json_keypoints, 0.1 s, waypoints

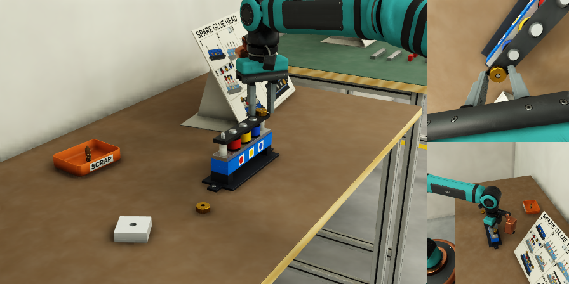R 503 -371 120, 0 0 -100, 80 60 0, 36. Camera 205 878 573, 29 -87 -39, -95 -31 -1
{"arm": {"points": [503.4, -371.6, 240.2, 481.0, -388.1, 120.2, 525.4, -354.8, 120.1]}}

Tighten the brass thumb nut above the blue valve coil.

{"arm": {"points": [503.4, -371.9, 244.1, 481.4, -387.7, 124.1, 524.9, -355.1, 124.2]}}
